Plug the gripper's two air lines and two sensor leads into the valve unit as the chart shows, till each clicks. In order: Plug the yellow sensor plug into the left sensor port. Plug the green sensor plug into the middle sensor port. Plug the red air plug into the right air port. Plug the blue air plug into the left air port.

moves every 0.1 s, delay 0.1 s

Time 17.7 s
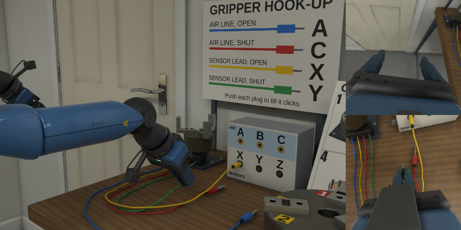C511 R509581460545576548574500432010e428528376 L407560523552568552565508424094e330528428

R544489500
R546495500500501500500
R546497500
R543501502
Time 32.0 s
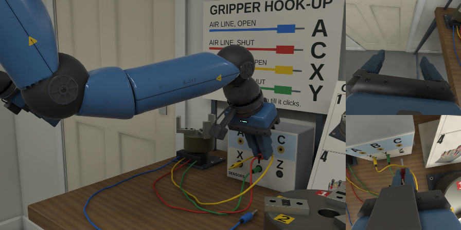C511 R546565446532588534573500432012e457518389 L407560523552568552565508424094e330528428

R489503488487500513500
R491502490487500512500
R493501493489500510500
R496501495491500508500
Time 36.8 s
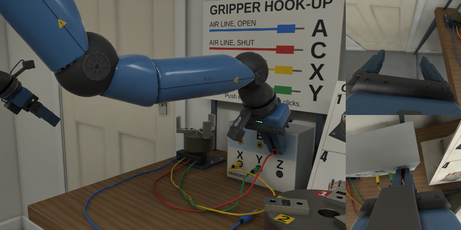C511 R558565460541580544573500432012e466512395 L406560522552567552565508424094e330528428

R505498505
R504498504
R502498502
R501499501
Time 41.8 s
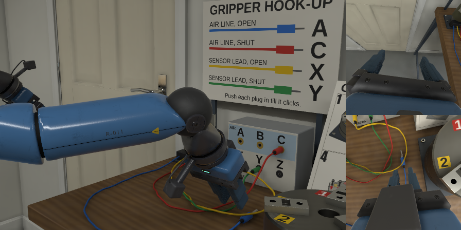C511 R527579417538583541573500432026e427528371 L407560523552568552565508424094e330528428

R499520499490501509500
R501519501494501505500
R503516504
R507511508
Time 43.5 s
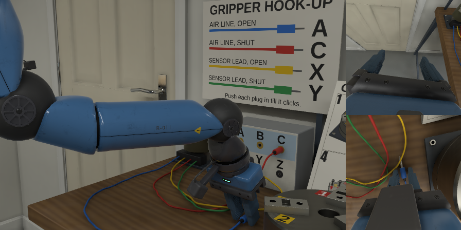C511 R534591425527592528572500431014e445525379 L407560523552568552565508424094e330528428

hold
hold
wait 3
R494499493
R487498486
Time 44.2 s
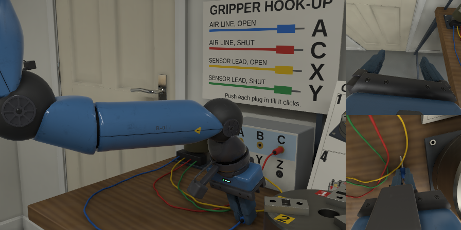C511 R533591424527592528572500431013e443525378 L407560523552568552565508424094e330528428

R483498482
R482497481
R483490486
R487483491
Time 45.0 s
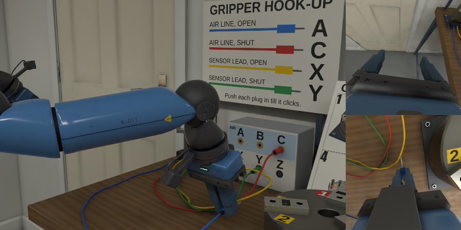C511 R523581416527592528572500431013e431528373 L407560523552568552565508424094e330528428

R500495501
hold
hold
hold
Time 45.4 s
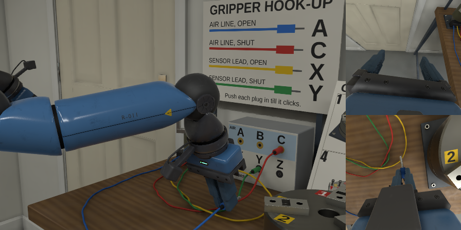C511 R523579416527592528572500431013e431528373 L407560523552568552565508424094e330528428

hold
R500497510
R500493522
R500490535
R500487544500499500500
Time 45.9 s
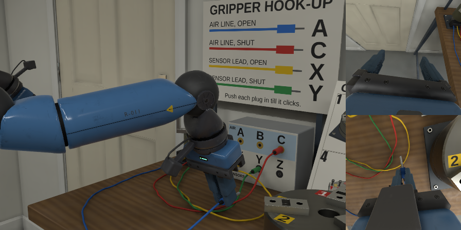C511 R523578423527592528572500431013e434527376 L407560523552568552565508424094e330528428

R500485549
R500485550
R501485549
R502485549
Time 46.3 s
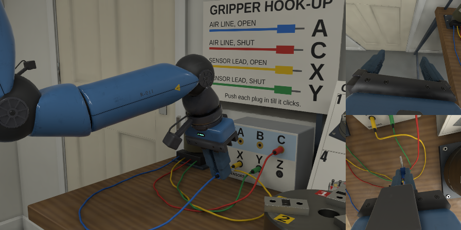C511 R523572442527592528573500431013e440525382 L407560523552568552565508424094e330528428

R506488547
R510491544
R513494534
R513497524
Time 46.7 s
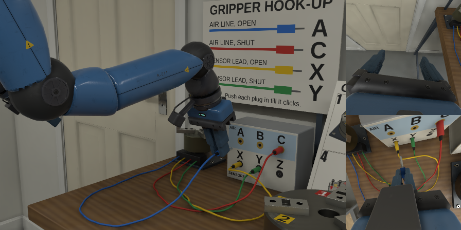C511 R527567465527592528573500431013e452518397 L407560523552568552565508424094e330528428

R511499514
R508499508
hold
R501499501
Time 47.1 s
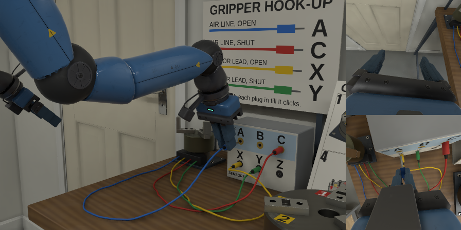C511 R531567471527592528573500431013e455516401 L407560523552568552565508424094e330528428

hold
hold
hold
R501499501
R502499503
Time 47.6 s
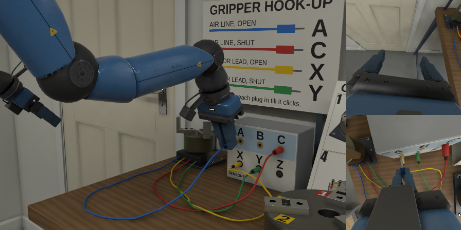C511 R531566471527592529573500431013e456515401 L407560523552568552565508424094e330528428

R503499504
R504499504
R504500504
R504500504
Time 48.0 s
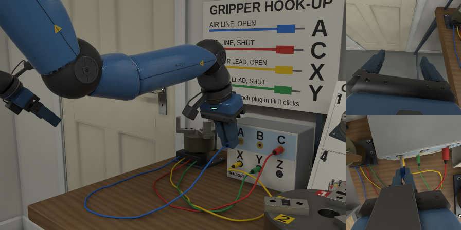C511 R533566473527592529573500432013e458514403 L407560523552568552565508424094e330528428

R504499504
R504500504
R504500504
R505500504
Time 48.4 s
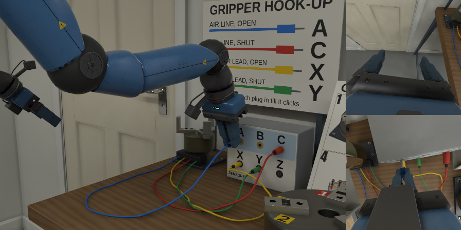C511 R534566475527592528573500432013e459512404 L407560523552568552565508424094e330528428

R506500505500500500500
R506500506
R505500505
R506500506
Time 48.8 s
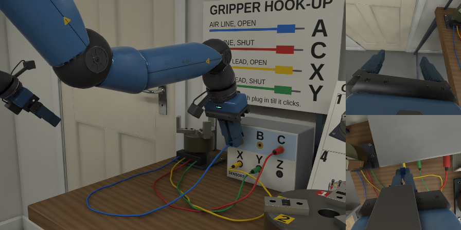C511 R536566476526592528573500432013e461510406 L407560523552568552565508424094e330528428

R507500507
R509500508
R510499510
R509499509
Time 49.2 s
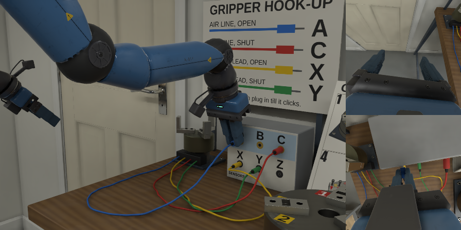C511 R537566477526593528573500432013e463508408 L407560522552568552565508424094e330528428

R508498508
R508498508
R509498509
hold
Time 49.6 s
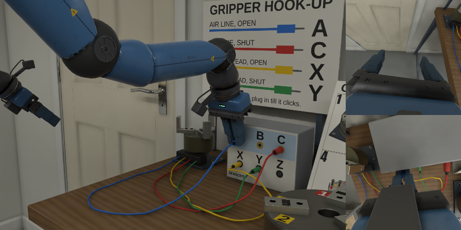C511 R537566478525593527573500432013e465506409 L406560522552567552565508424094e330528428

R508498508
R506498506
R505499504
R503499502
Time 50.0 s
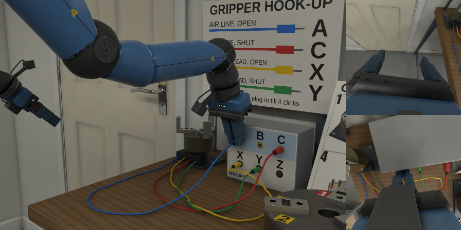C511 R537566478525593527573500432013e464507409 L407560523552568552565508424094e330528428

R501499501
R500500500
R499500499
hold
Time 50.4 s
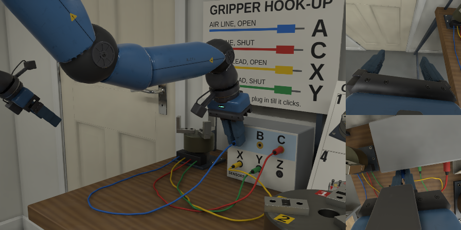C511 R537566478526592528573500432013e463508408 L407560523552568552565508424094e330528428

hold
hold
R499499499500500500514
hold
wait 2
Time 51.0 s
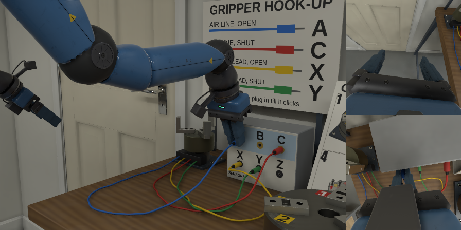C511 R537566478527592528573500432024e462509407 L407560523552568552565508424094e330528428

hold
R498495498
R496488495501500499540
R491480490503500497540
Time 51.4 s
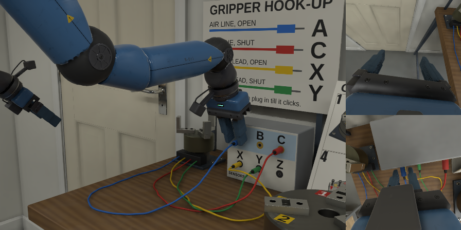C511 R536564476527592529573500432041e461510406 L407560523552568552565508424094e330528428

R486474485506500495540
R481474480508500492539
R477477475510500491500
R477481474509500492500
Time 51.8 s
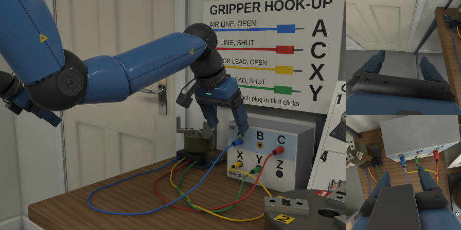C511 R528553468537584539573500432091e448521393 L407560523552568552565508424094e330528428

R479483476507500493500
R483487481505500495500
R488492487503500498500
R493496493
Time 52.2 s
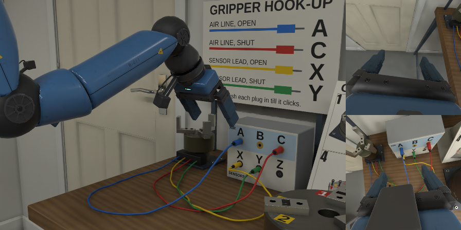C511 R521547460543578545573500432094e439525385 L407560523552568552565508424094e330528428

hold
hold
R500500500
hold
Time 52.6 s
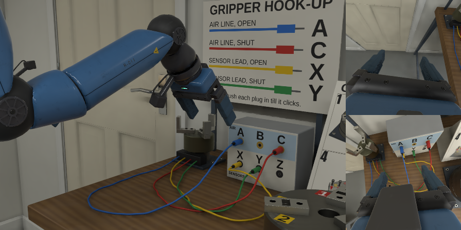C511 R520547459543578546573500432094e437526383 L407560523552568552565508424094e330528428

hold
hold
hold
hold
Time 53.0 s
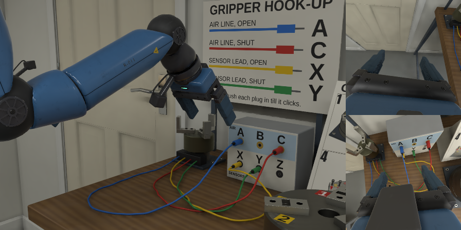C511 R520547459543578546573500432094e437526383 L407560523552568552565508424094e330528428

hold
hold
hold
hold
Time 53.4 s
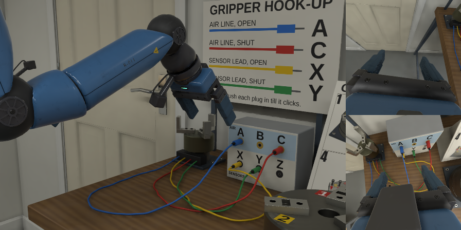C511 R520547459543578546573500432094e437526383 L407560523552568552565508424094e330528428

done
